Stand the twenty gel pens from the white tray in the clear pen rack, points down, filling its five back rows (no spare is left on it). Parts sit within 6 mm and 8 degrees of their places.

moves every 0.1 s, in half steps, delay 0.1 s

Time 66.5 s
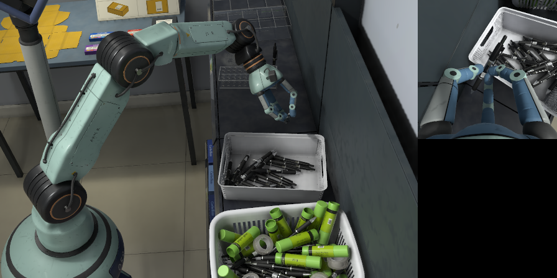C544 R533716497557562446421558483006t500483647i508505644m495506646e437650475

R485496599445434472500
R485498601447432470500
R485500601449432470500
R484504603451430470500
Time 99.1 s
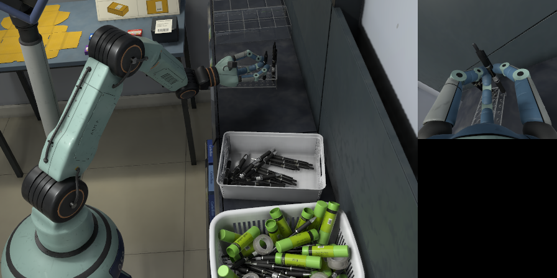C544 R522715556593495537520591463006t500492646i515510647m493503644e434654484

R501498528482478482500
R503498510493490491500t500506497i490492495m505499497
R502498502t500504498i492493496m503500498
hold
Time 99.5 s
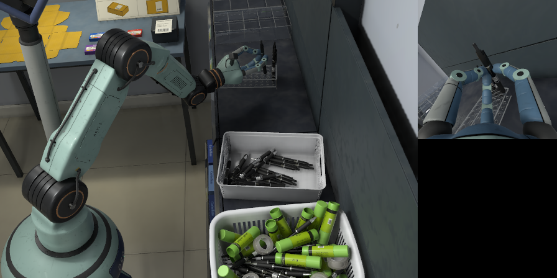C544 R522715562586491550535583456006t500492646i515510647m493503644e436655484

hold
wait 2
R502498500
hold
hold
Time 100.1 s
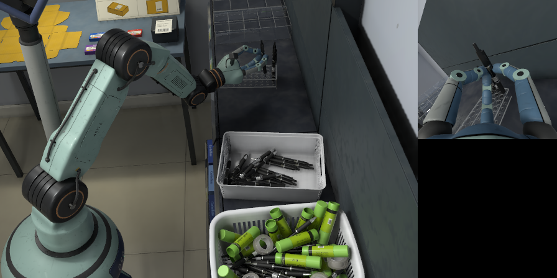C544 R522714562586490550535583456007t500492646i515510647m493503644e436655483

hold
R508502505500498500500
R515506510
R524512517500498502500
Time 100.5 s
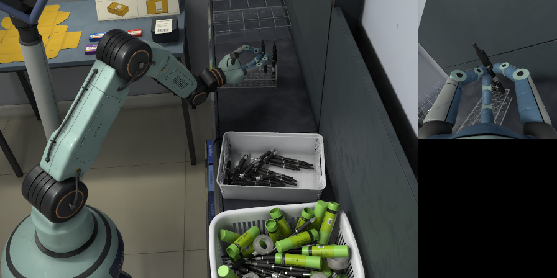C544 R523715563585490551535583457007t500492646i515510647m493503644e437656484

R530518521500498504500
R524522517
R517526510500498502500
R509528507
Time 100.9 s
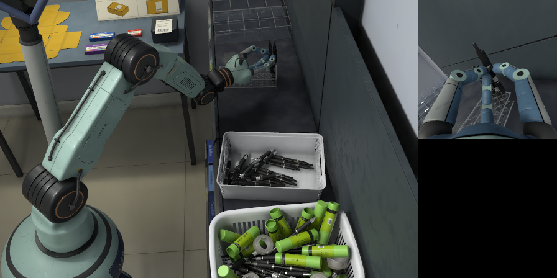C544 R529719567585492552534584457007t500492646i515510647m493503644e440661486

R504530502500500502500
R502524502498500504500
R504520502495500508500
R506518503495500509500
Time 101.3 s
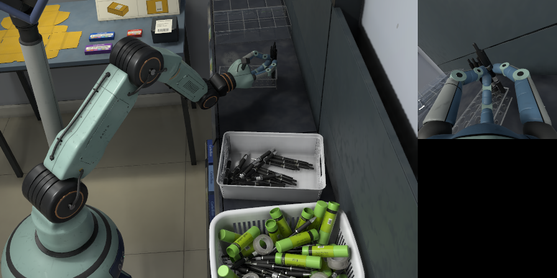C544 R530725567585496552532584456007t500492646i515510647m493503644e442664488

R504518502495500508500
R502514502
R500510500498500502500
hold
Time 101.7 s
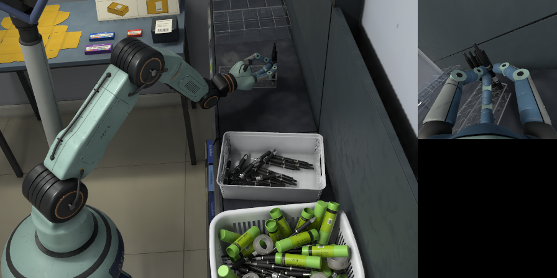C544 R530728568585500552528584454007t500492646i515510647m493503644e442664488

hold
R500500500
hold
hold
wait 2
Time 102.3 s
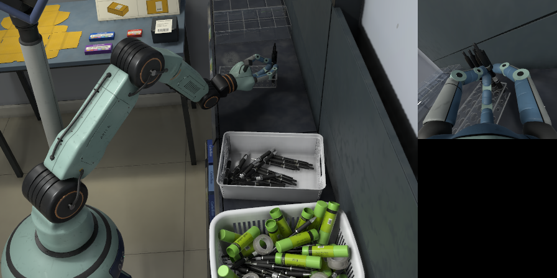C544 R530728568585500552528584454007t500492646i515510647m493503644e442664488

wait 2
Rt500502499i496497498m502500500
R500496500t500500499i499500500m501500500
R500494500t500498500i502501500m498501500
R500494500t500496500i504502500m496502500
R500496500t500487500i508504499m490506501
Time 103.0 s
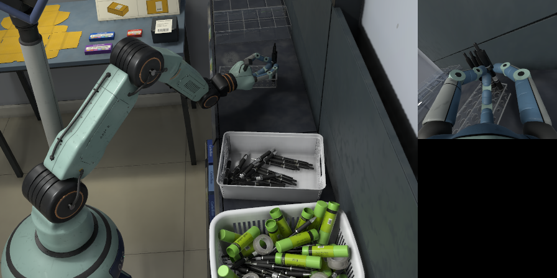C544 R530727568585500552528584454011t500490646i517511648m491504644e442664488

R500496502i507503499m490507502
R500496500t500491500i502500499
R500496500i497498500
R500496500i496497500
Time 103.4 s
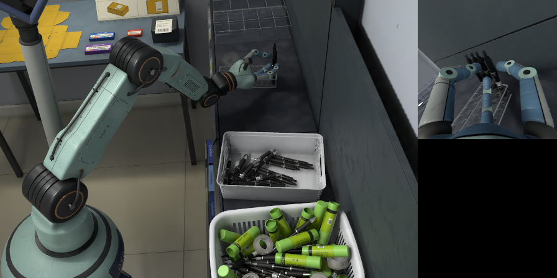C544 R530726568585500552528584454029t500478646i522513647m482510646e441663487

R498498500
R494498497
R491498493
R482496484502502502500
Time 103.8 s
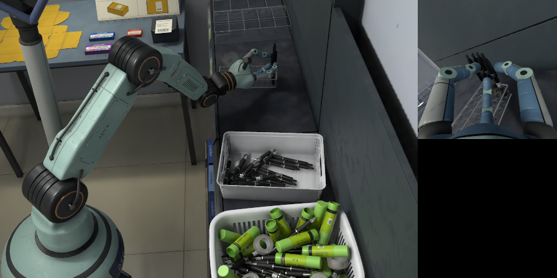C544 R529726567585500552528584454027t500478646i519511647m482510646e441662487

R473494475504508504500m499501501
R471488456509520507500
R475484439513534513500
R487484420520550520500
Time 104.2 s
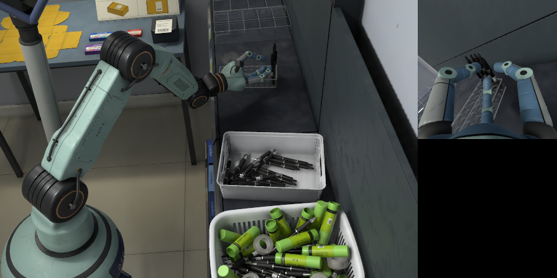C544 R523724558592503540517588456028t500478646i519511647m481511647e436656485

R496486407525564525500
R501490403531572530500
R503492402536576534500
R502492406540574535500
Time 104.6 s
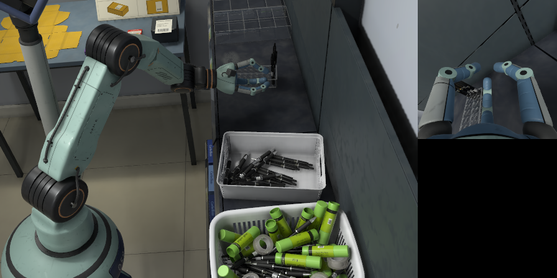C544 R523722535598520495480596479028t500478646i519511647m481511647e430651484

R502492408542574535500
R504492412544574535500
R503492416548570536500
R503492416552568536500
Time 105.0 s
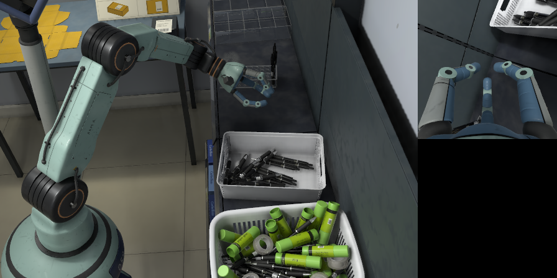C544 R522722515576551460457586528028t500478646i519511647m481511647e430648479

R506492414554568538500
R505492416554566538500
R505494418556564536500
R505494416558562537500
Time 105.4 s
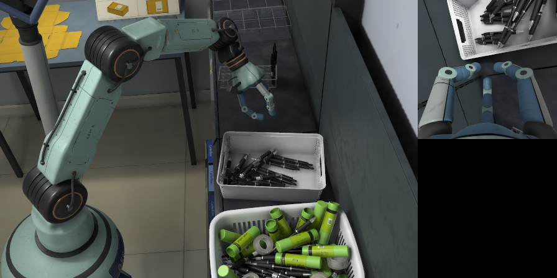C544 R522721497537584460465552578028t500478646i519511647m481511647e436645468

R505492418559560535500
R504490426553554530500
R503492438545546525500
R503494458534532518500
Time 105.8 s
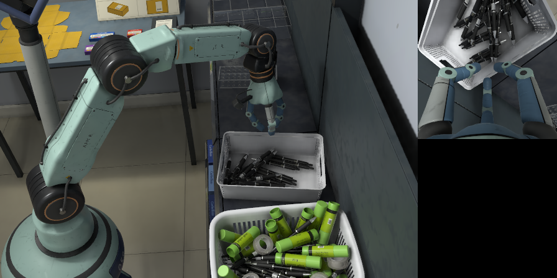C544 R521720482505599490494511599028t500478646i519511647m481511647e440643454

R501494474523520511500
R499498488
R500500496
R500502502500500500500
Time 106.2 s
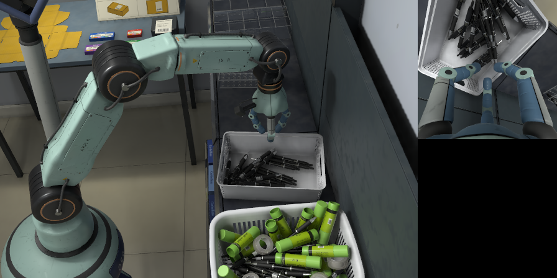C544 R521719479500600500503500600028t500478646i519511647m481511647e441643450

hold
R500500498500502500500
R501500490500510500500
R500500482500522500500
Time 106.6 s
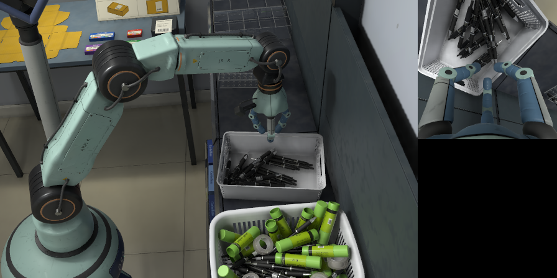C544 R521719479500600500506500600028t500478646i519511647m481511647e441643450

R500500466500542500500
R502500450500562500500
R501500436500580500500
R502500428500592500500
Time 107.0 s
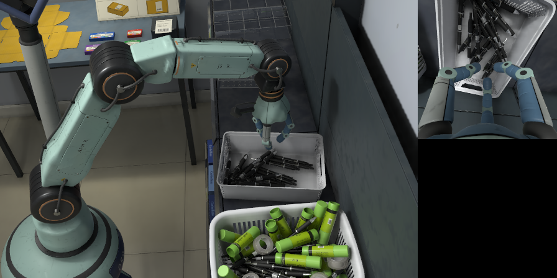C544 R522719469500600500548500588028t500478646i519511647m481511647e439641446

R499500434500586500500
R500500446500572500500
R500500462500552500500
R501500476500532500500
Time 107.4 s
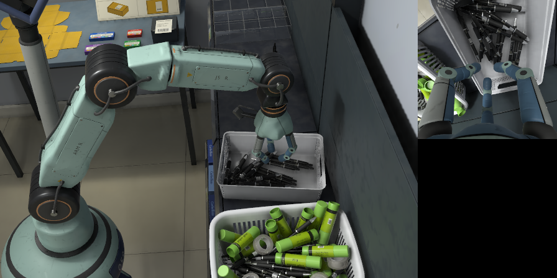C544 R522719457500600500586500550028t500478646i519511647m481511647e438640441

R499500488500516500500
hold
hold
hold
R490512503500498504500t500501500i498499499m503498499
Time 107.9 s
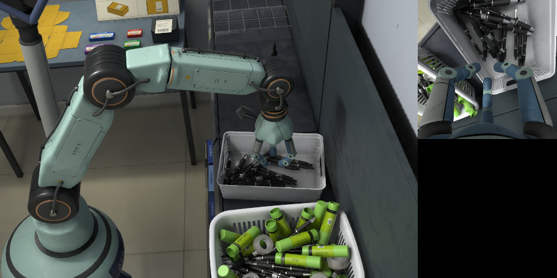C544 R521719455500600500590500544028t500478646i519511647m481511647e438639441

R477526504499498508500t500504499i493496497m507496497
R461546506500498514500t500501500i498499499m502499499
R447560508500498520500t500503499i495497498m505497498
R447568508500498520500t500500501i501501501m499500501
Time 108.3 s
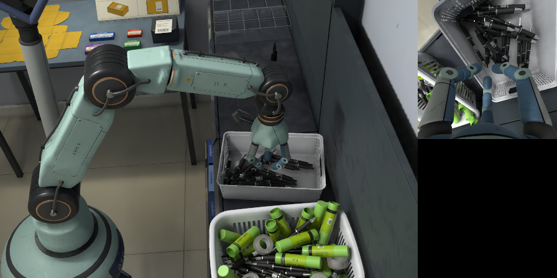C544 R515727456492600500589507545020t500480646i515509645m485509645e438640442

R457566505500500516500t500503499i497498499m504498499
R477556504501500510500t500500501i502501502m497502502
R494544501t500502500i498499500m502499500
R506532503t500499501i503502502m497502502
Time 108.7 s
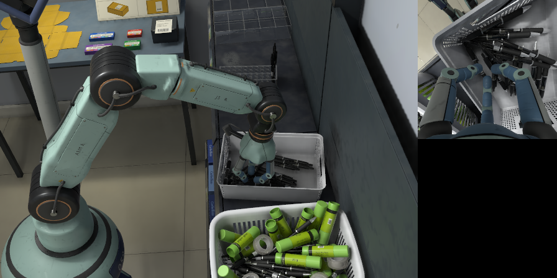C544 R507740457482598500588516546018t500481646i515508646m486508646e442642442

R512524503i502501501m498501501
R512516501
R510512501
Ri504504502
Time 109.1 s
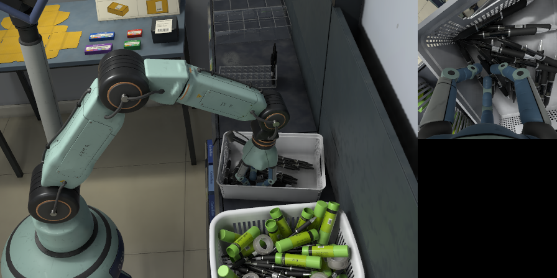C544 R509744457482598501588516546019t500481647i513507645m484509647e445644443

Ri505504502
hold
Ri503502501
Rt500502500i500500501m503498500
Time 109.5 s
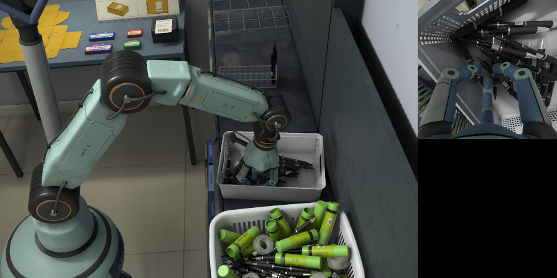C544 R510745458482598501588516546022t500481647i517510646m484510647e445645443

Rt500505500i496498500m505497500
hold
Rt500505500i499500500m505497500
Rt500505500m505497500
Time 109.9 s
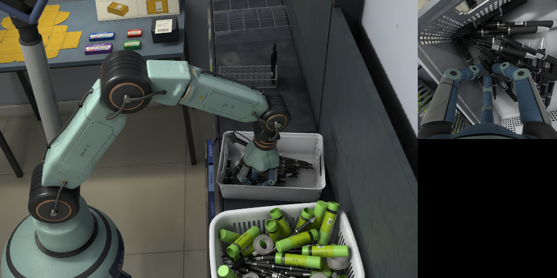C544 R510745458482598501588516546015t500485647i515509647m487507647e445645443

Rt500505500m501500500
Rt500505500
Rt500505500
Rt500501499i498498499m503499499
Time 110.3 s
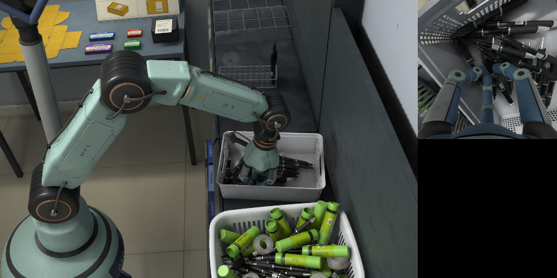C544 R510745458482598500588516546011t500490647i516510647m489506647e445645443

Rt500503498i493495497m507496497
Rt500504497i491494496m509495496
R500496500
R500490500m506498497
